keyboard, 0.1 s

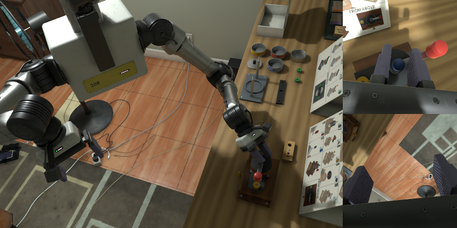R -311 614 361, 25 96 -9, -87 18 -45, 94. L 199 980 547, 49 55 -67, -79 -5 -61, 27. Camera 1202, -11 78 62, 99 14 0

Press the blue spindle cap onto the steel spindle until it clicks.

L> z5
